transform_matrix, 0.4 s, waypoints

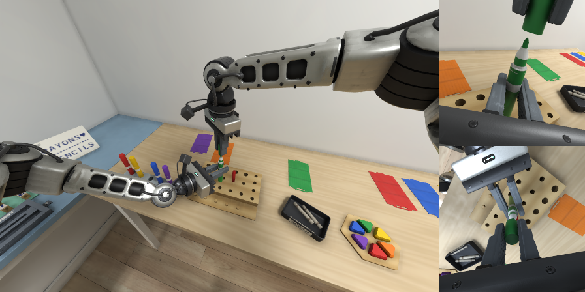R 459 29 222, 0 0 -100, 83 55 0, 18. L 466 23 128, 66 -73 -15, -74 -67 0, 17. Base. Head 5 40. Camera 125 7 515, 76 6 -65, 8 -100 0
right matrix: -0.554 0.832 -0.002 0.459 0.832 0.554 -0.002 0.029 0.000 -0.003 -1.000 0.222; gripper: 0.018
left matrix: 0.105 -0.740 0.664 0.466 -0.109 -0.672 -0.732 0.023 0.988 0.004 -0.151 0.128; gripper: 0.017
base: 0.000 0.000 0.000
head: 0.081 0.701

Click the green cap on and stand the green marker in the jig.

right matrix: -0.553 0.833 -0.003 0.461 0.833 0.553 0.002 0.029 0.003 -0.001 -1.000 0.220; gripper: 0.000
left matrix: 0.104 -0.740 0.664 0.466 -0.109 -0.672 -0.732 0.023 0.989 0.004 -0.151 0.128; gripper: 0.000
